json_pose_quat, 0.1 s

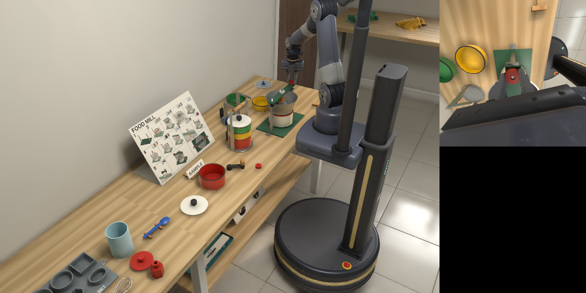R 385 -230 208, 0 0 -100, -96 -27 0, 28. Base. Camera -469 1530 1182, 50 -64 -59, -81 -58 -5
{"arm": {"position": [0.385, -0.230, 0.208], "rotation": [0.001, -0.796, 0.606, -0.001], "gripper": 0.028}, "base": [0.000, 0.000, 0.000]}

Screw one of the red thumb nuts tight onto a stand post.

{"arm": {"position": [0.385, -0.230, 0.206], "rotation": [0.000, -0.611, 0.792, -0.001], "gripper": 0.000}}
